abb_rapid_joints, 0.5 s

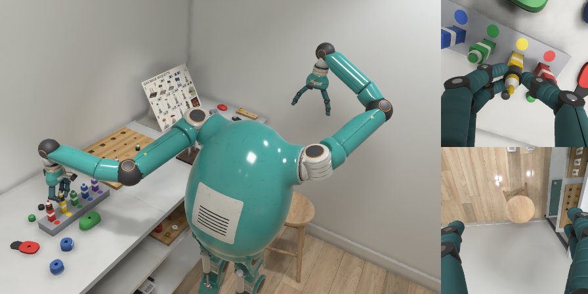R joints 115 51 -52 99 119 -115 -6, 361 -90 1233, 0 0 -100, 0 100 0, 126, tips 0 -75 146, 12 74 147, -12 74 147. L joints -63 15 85 74 -105 96 98, -395 589 896, 6 4 -100, -93 -35 -7, 14, tips 0 16 145, 12 -16 146, -12 -15 146. Torso joints 475. Base. Camera -1047 -434 1896, 74 39 -55, 52 -85 9
T_ROB_R: MoveAbsJ [115.4,51.3,-51.7,98.9,118.8,-115.3,-5.8], vmax, fine, tool0;
T_ROB_R: g_MoveTo 126.1;
T_ROB_R: Set_thumb [0.0,-74.9,145.6];
T_ROB_R: Set_index [11.5,73.6,146.7];
T_ROB_R: Set_middle [-11.5,73.6,146.7];
T_ROB_L: MoveAbsJ [-63.5,15.0,85.4,73.6,-105.1,95.7,97.6], vmax, fine, tool0;
T_ROB_L: g_MoveTo 14.0;
T_ROB_L: Set_thumb [0.0,15.8,144.7];
T_ROB_L: Set_index [11.5,-15.6,146.0];
T_ROB_L: Set_middle [-11.5,-15.0,146.0];
Set_torso [475.0];
Set_base [0.0,0.0,0.0];

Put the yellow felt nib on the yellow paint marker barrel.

T_ROB_R: MoveAbsJ [115.7,51.4,-51.5,98.9,118.9,-115.4,-5.6], vmax, fine, tool0;
T_ROB_L: MoveAbsJ [-65.0,18.6,81.7,68.9,-102.3,96.1,29.0], vmax, fine, tool0;
T_ROB_L: g_MoveTo 0.3;
T_ROB_L: Set_thumb [0.0,4.0,140.0];
T_ROB_L: Set_index [11.5,-6.6,143.0];
T_ROB_L: Set_middle [-11.5,-6.8,143.1];
Set_torso [474.0];
Set_base [0.1,0.0,0.0];
